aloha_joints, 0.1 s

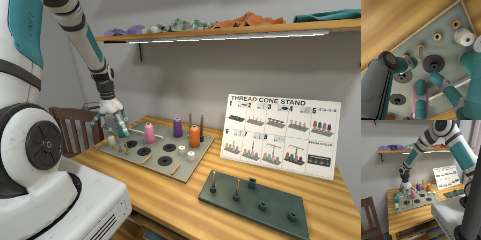R joints -35 29 108 0 43 36, 477 294 137, 0 0 -100, 100 0 0, 29, tips 0 -22 146, 113 -37 129, 13 18 146, -13 18 146, -113 -37 129. Torso joints 703. Base. Camera 11 -301 490, 80 43 -42, 46 -89 -3
[-0.614, 0.503, 1.892, -0.006, 0.743, 0.621, 0.18, 0.000, -0.022, 0.146, 0.113, -0.037, 0.129, 0.013, 0.018, 0.146, -0.013, 0.018, 0.146, -0.113, -0.037, 0.129, 0.703, 0.000, 0.000, 0.000]

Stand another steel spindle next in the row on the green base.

[-0.614, 0.538, 1.892, -0.006, 0.710, 0.622, 0.13, 0.000, -0.017, 0.146, 0.113, -0.037, 0.129, 0.011, 0.014, 0.146, -0.010, 0.014, 0.146, -0.112, -0.037, 0.129, 0.703, 0.000, 0.000, 0.000]
